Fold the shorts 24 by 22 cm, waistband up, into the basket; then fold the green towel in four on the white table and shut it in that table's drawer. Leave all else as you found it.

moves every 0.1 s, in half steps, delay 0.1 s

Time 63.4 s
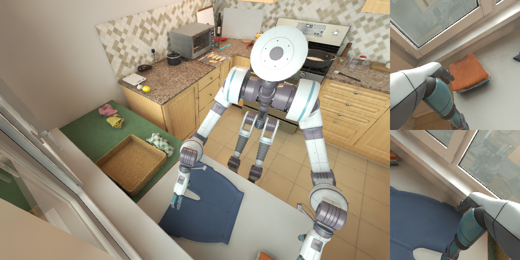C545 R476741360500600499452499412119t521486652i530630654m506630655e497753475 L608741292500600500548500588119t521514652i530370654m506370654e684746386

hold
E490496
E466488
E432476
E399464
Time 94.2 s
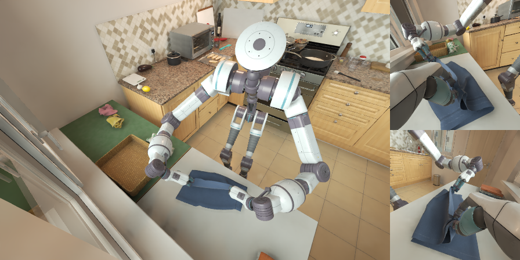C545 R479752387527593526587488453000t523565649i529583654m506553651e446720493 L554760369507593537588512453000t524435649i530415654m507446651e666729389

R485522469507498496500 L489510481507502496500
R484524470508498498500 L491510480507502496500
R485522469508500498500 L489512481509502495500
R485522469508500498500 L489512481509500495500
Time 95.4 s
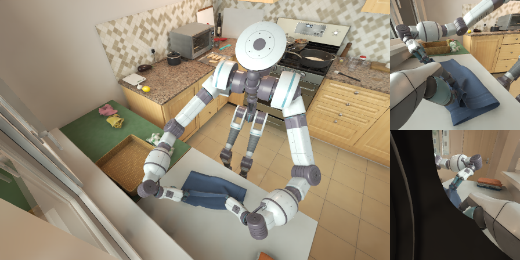C545 R473762373532586539588488453000t523565649i529583654m506553651e455715468 L549765360515586549588512453000t524435649i530415654m507446651e650728384

hold
hold
hold
R495504496 L498504496
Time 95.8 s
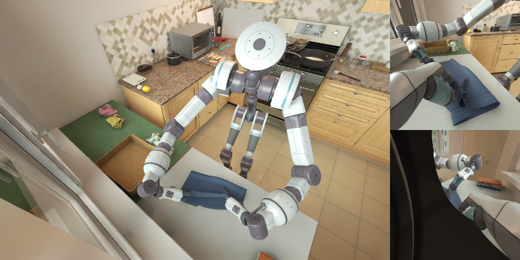C545 R473763373532586539588488453000t523565649i529583654m506553651e455715468 L549765360515586549588512453000t524435649i530415654m507446651e651728384

R492510490 L495508491
R492512486 L493512488
R491512484 L494512485
R492510486 L495510487
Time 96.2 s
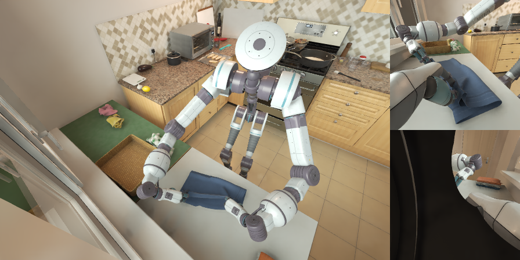C545 R471765371532586539588488453000t523565649i529583654m506553651e457715466 L548766358515586549588512453000t524435649i530415654m507446651e649728383

R493508488 L494508489
R496506493 L496506493
hold
hold
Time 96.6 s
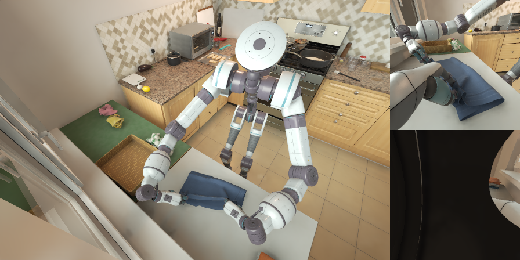C545 R470766369532586539588488453000t523565649i529583654m506553651e458713462 L547768356515586549588512453000t524435649i530415654m507446651e646728383

hold
R498500501501500497500i500485496 Lm500502499
Rt500503498i500490498m499507502 L500500500t500498498i499510498m500494502
R499500498500500500500t499478504i500501500m499524505 Lt498522504i500501500m499475506
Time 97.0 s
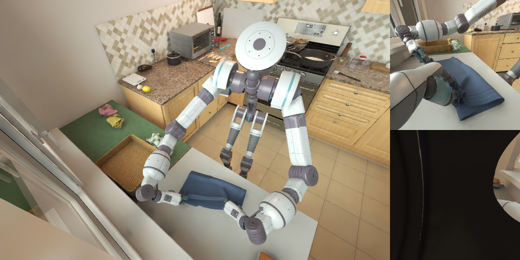C545 R470767369533586539587488453000t523565649i530583654m506553651e459713462 L547768356515586549588512453000t524435649i530415654m507446651e646728383

Rt498462505i500509500m499533504 Lt498536505i500494501m499465505
Rt499464505i500511501m499535505 Lt498535505i500491501m499471504
Rt499474501m501519500 Lt498527502m499487499
Rm501509499 Lt499513500i500497500m500491499
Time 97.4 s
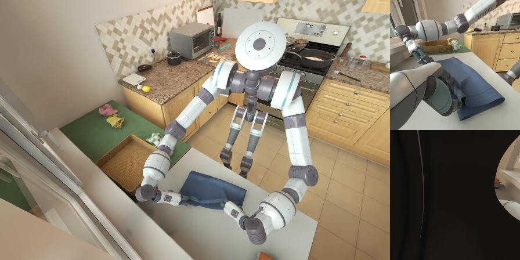C545 R470766369533586539587488453039t522530654i530591655m505588656e459713461 L547768356515586549587512453036t522468653i530409655m506414656e646728383

Rt500495500
Lm500495500
Rm500501500
hold
hold
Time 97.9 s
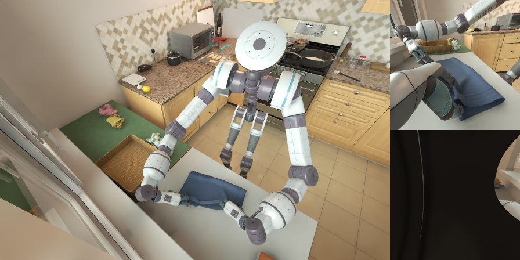C545 R470766369533586539587488453050t522523654i530593655m506593654e459713461 L547768356515586549587512453049t521477653i530407655m506407655e646728383

hold
hold
hold
R499500498 L499500498
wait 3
R499500498 L499500498
hold
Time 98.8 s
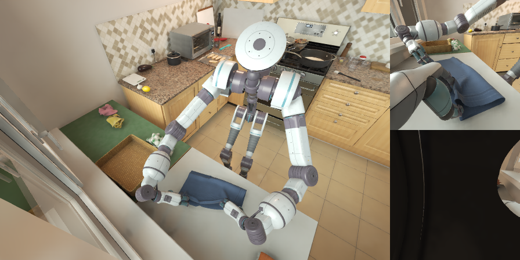C545 R470766368533586539587488453050t522523654i530593655m506593654e459713461 L547768355515586549587512453049t521477653i530407655m506407655e646728383

R499500498 L499500498
R499500498 L499500498
R498498496496502502500 L498500496496500502500
R496498493491502505500 L496498493493500504500
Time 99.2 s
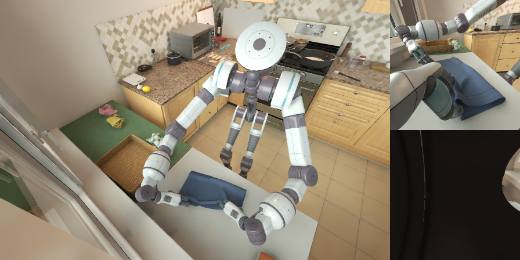C545 R470766368533586539587488453050t522523654i530593655m506593654e459713460 L547768355514586549587512453049t521477653i530407655m506407655e645728382

R491498489489502506500 L493496488493498504500
R490496482489500506500 L491496484493498504500
R487496477489502506500 L489496481491500505500
R487496477489502506500 L487496477491500505500
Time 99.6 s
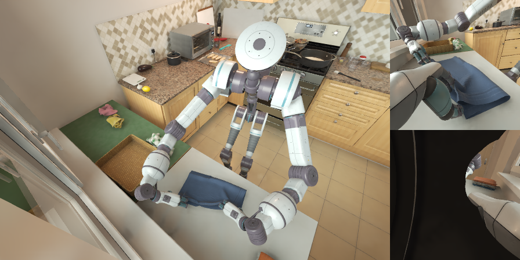C545 R468766365530590532587488453050t522523654i530593655m506593654e458712462 L545768352511589544587512453049t521477653i530407655m506407655e645727382

R488494479489502506500 L488492479491498505500
R490494482489500506500 L490492482491498505500
R492490486488502507500 L493486483488498507500
R491484489486502508500 L494482485486498508500
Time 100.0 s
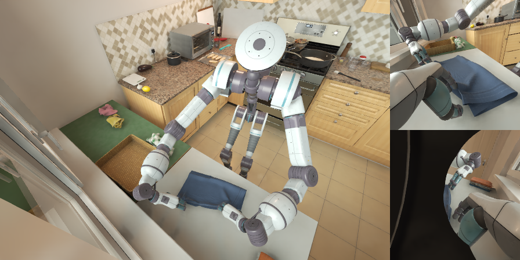C545 R465765360526593525587488453050t522523654i530593655m506593654e458711461 L543766347508592538587512453049t521477653i530407655m506407655e644726381

R492476493484502509500 L498474488484498509500
R490468494482502510500e475498534 L499468489484498509500
R491464496482502510500e474496535 L499464489482498510500
R491462496483502507500 L499462489484498509500
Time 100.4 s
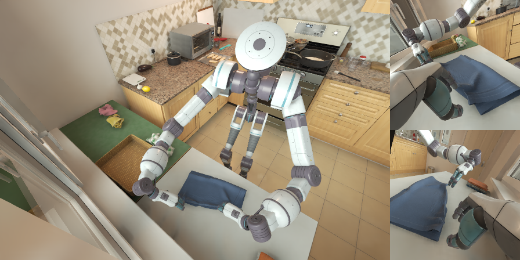C545 R463759358520597513588488453050t522523654i530593655m506593654e454711466 L542761344502596527587512453049t521477653i530407655m506407655e648725380

R496474497490502503500 L501474493489498506500
L500490496
R502502499500500500500
hold
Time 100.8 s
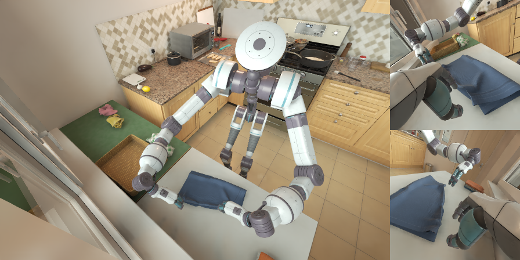C545 R462755357517598507587488453050t522523654i530593655m506593654e451711470 L542756343498598520587512453049t521477653i530407655m506407655e651724380

R503500501 L499498503i500499500m500499500
R526496502499500503500t500496500i500504500m500504500 L493492524497498499500t500504500i500496500m500496500
R557492503498498505500t500493500i500507500m500507500 L484486550495498498500t500508500i500492500m500492500
R572490506499496507500t500490500i500510500m500510500 L481486565492498498500t500510500i500490500m500490500e518506508
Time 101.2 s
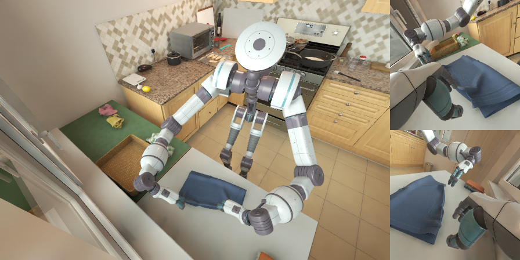C545 R466755357516599506588489453054t522521654i530595655m506595654e451712471 L540755346498598519588511454053t521479653i530405655m506405655e652724381

R571490504498498508500t500489500i500511500m500511500 L483488564492496498500t500511500i500489500m500489500
R568492503498498508500t500488500i500511500m500511500 L484492562492496498500t500512500i500489500m500489500
R566496504499498507500i500508499m500509500 L484494562492498498500i500492500m500492500
R562496505499498507500m500505500 L484496559492498498500
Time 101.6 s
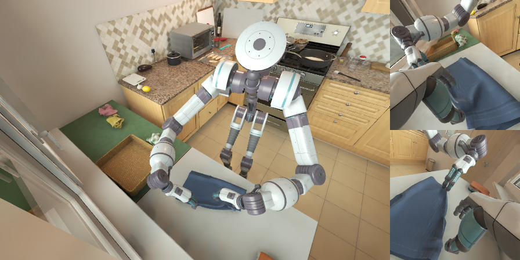C545 R481753358509599505589494455080t521508654i530608655m506608655e452715473 L536753359500599513589506455080t521492653i530391655m506391655e655726383

R560498506498498505500i500502500 L486498558492496498500
R558498507498496505500e503504501 L486500558492496498500
R558500507499496507500 L488498557492498498500
R557502505498498505500 L491502558495498498500
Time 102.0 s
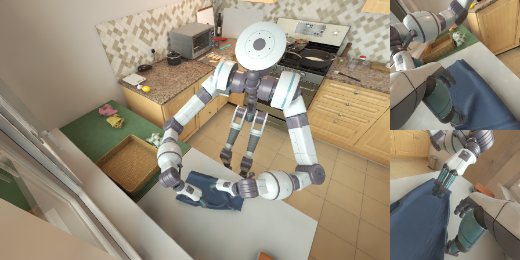C545 R494753359504600505590499457086t521505654i530612655m506611655e453717474 L533753371502600506590501457086t521495653i530389655m506389655e656728385

R558508507498498501500 L493506561496498502500
R559512508497498499500 L492512564496498502500
R558514509496498500500 L492514564496498502500
R552518508496498502500 L494520560498498501500
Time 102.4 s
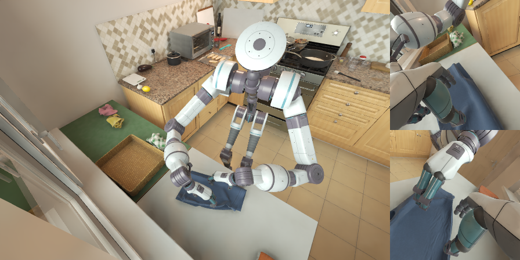C545 R506754361502600503591500458086t521505654i530612655m506611655e455719473 L531754384502600502591499458086t521495653i530389655m506389655e657731388

R548522508496498502500 L495522553499498503500
R538524507496496502500 L496522539499498503500
R523522505 L498522526496498502500
R512518500 L499524514
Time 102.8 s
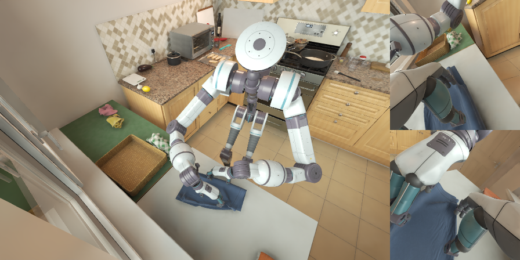C545 R515759362500600501592501460086t521505654i530612655m506611655e458723474 L530759394500600501592500460086t521495653i530389655m506389655e659736392

R504520500 L500524504
R500522500 L500522500
R500522500 L502524499
R500520500 L500526500
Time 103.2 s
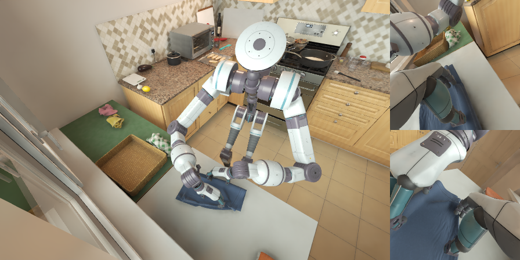C545 R516763363500600501592500460086t521505654i530612655m506611655e459725475 L530764396500600500592500460086t521495653i530389655m506389655e660737395

R500518500 L500526500
R498512501 L500518500
hold
R500500500
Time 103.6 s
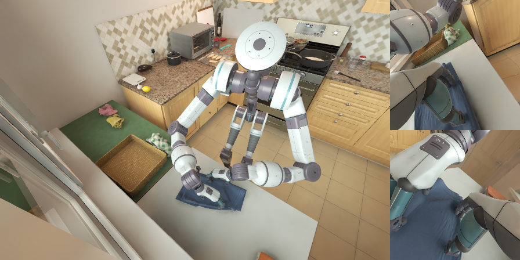C545 R516766363500600501592500460087t521505654i530612655m506611655e460726475 L530768395500600500592500460086t521495653i530389655m506389655e661739396

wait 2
R501504502 L500502500
R502506504 L500506500m500499500
R503508505 L500508500
R503506505 L500508500m500499499
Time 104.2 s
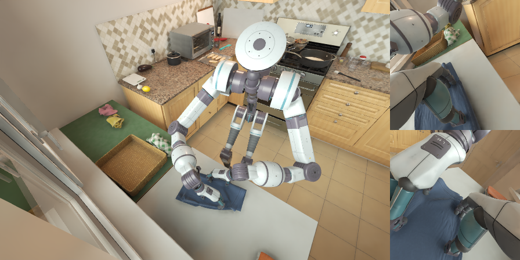C545 R516767363500600501592500460087t521505654i530612655m506611655e460727476 L531768395500600500592500460086t521495653i530389655m506389655e661739396

R503508505m500499500 L501508502
R501508506t500504500i500497500m500498500 L501506502
Rt500507500i500496500m500497500 L500504500
R502504504500500500500i500496500 Lm500500501
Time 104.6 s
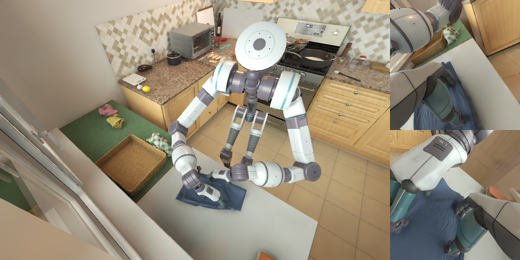C545 R517768364500600500592500460086t521505654i530612655m506611654e460727477 L531770396500600500592500460087t521496653i530389655m506388654e661739397

Ri500496500m500497500
R500504500t500502500m500497500
Rt501503500i500497500 Lt501499500m500501500
Rt501512500i500491500m500495500 L500504500501500502500t500495500i500504500m500505500
Rt502522498i500484499m500491499
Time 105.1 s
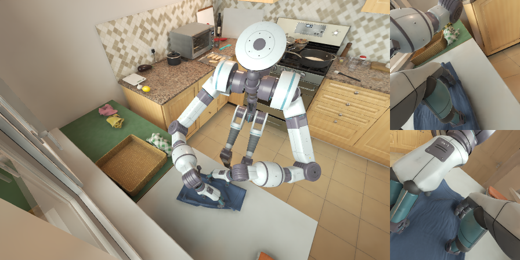C545 R517768364500600500592500460078t521510654i530608655m505607654e460728477 L531770396500600500592500460087t521496653i530389655m506388654e661739397

Rt502528497i500481499m501489499 L500504500501500502500t500495500i500504500m500505500
Rt502526495i500481497m501487498 Lt500495500i500504500m500505500
Rt501521495i500482497m500486498 Lt500495500i500504500m500505500
Rt501516496i500484497m500486499 Li500505500m500505500
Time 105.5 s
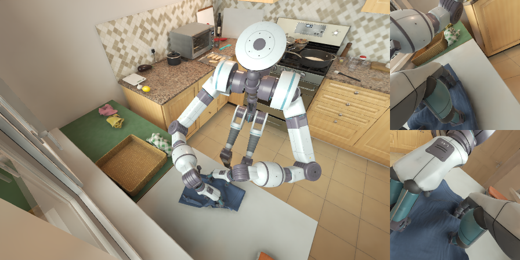C545 R517768364500600500592500460038t523535651i530590654m506596653e460728477 L531770396498600500592502461079t521492653i530393655m506393654e662739397

Rt500512497i500488498m500489499 Lt501495500i500505500m500505500
Rt500510498i500491499m500491500 Lt501495500i500505500m500505500
Rt500509498i500492499m500492499 Lt500495500i500505500m500505500
Rt500509497i499491498m500492499 Lt500494500i500505500m500505500
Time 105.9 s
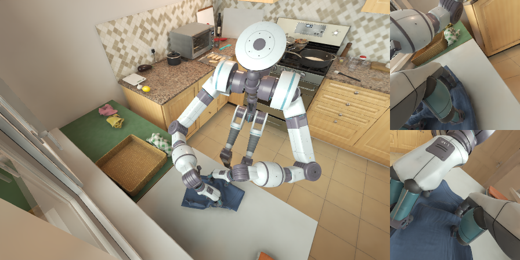C545 R517769364500600500592500460009t524549648i530575651m506581652e460728477 L530770396498600500592502461070t521489653i530398655m506399654e662739397

Rt501510497i499490498m500492499 Li500505500m500505500
Rt501512496i500489497m500493499 Lt500495500i500505500m500505500
Ri500489497m500493499 Lt501495500i500505500m500505500
Rt501514495i500488496m501493498 Lt501495500i500505500m500505500
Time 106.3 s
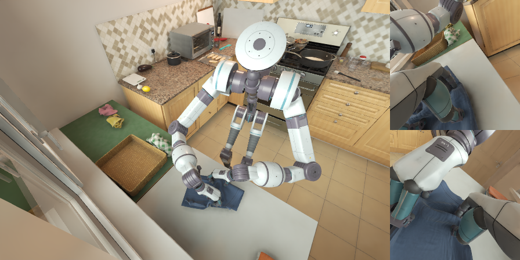C545 R517768364500600500592500460005t523549649i529573652m506575653e460728477 L530770396498600500592502461061t521485653i529402655m506405654e662739397

Rt501515495i500487496m501493498 Lt501495500i500506500m500505500
Rm501493498 Lt500495500i500506500m500505500
Rt501516495m500493498 Lt500495500i500506500m500505500
Rt501517494i499486496m500492498 Lt500495500i500506500m500505500
